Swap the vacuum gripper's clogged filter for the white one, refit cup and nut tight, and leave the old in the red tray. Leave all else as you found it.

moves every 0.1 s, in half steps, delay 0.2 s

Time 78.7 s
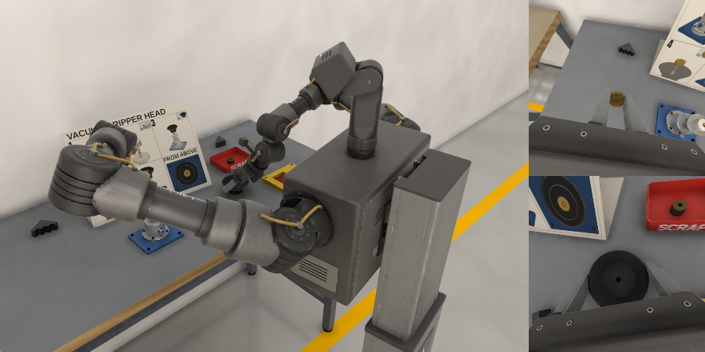C532 R475737614444576534552500585091e552656632 L382692515444576533567518572022e422620434

R435436428499478498500
R426442419499482498500
R420448414499486498500
R423452415500486500500
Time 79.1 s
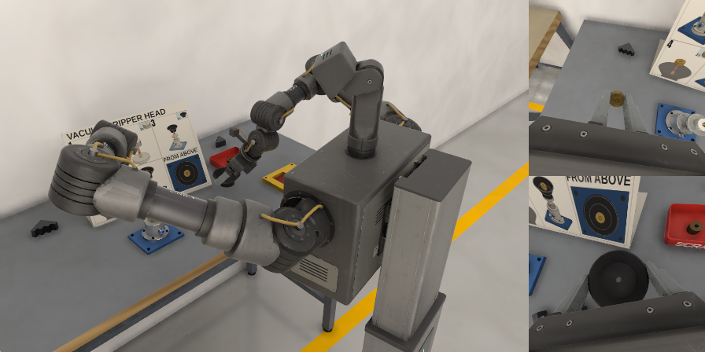C532 R466724604441576527542500591091e546646629 L382692515444576533567518572022e422620434

R422454413500484500500e427466441
R422456413500482500500e433468440
R422454413500482500500
R422454413500482500500
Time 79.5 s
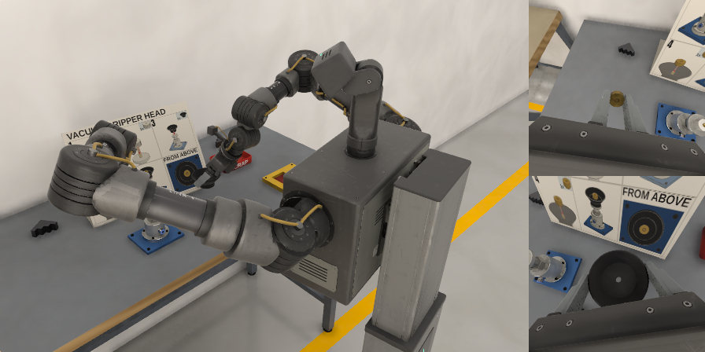C532 R451716588439577521533500594091e532640619 L382692515444576533567518572022e422620434

R422454413499482503500
R420454414499484503500
R420456412501484502500
R422460412501484502500
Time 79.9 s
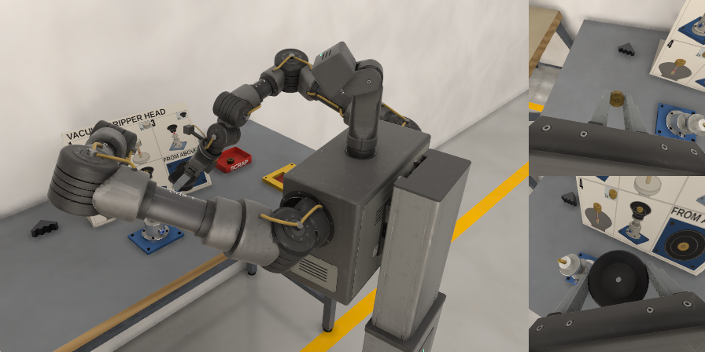C532 R436707572437577514522500598091e520635607 L382692515444576533567518572022e422620434

R425470415501482502500e454490428
R432482423499480503500e462498439
R455502449501482502500
R479520475501488502500
